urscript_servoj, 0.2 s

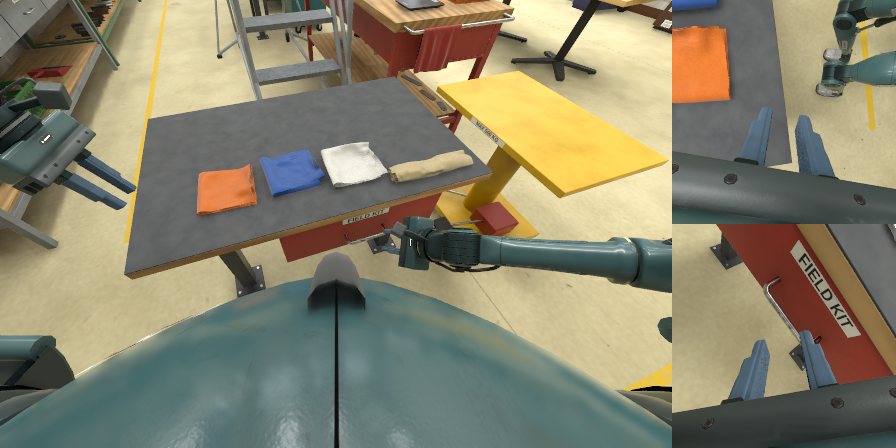R joints 56 54 -99 113 -163 33 4, 437 -132 758, 53 44 -73, 84 -13 53, 33. L joints 108 85 -105 107 -65 83 -69, 383 358 990, 0 -42 -91, -100 -1 0, 26. Torso joints 381. Base. Head 0 54. Camera 102 0 1298, 58 0 -81, 0 -100 0
servoj([0.9772, 0.9396, -1.7288, 1.9693, -2.8400, 0.5689, 0.0697]) # right
rq_move(180) # right
servoj([1.8802, 1.4822, -1.8269, 1.8602, -1.1284, 1.4527, -1.2044]) # left
rq_move(196) # left
set_torso([0.381])
set_base([0.000, 0.000, 0.0000])
set_head([0.0014, 0.9497])

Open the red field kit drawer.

servoj([0.6531, 0.9238, -1.3896, 1.9204, -2.8568, 0.5426, -0.2179]) # right
servoj([1.8791, 1.4821, -1.8278, 1.8599, -1.1289, 1.4509, -1.2054]) # left
set_base([0.000, 0.000, 0.0001])
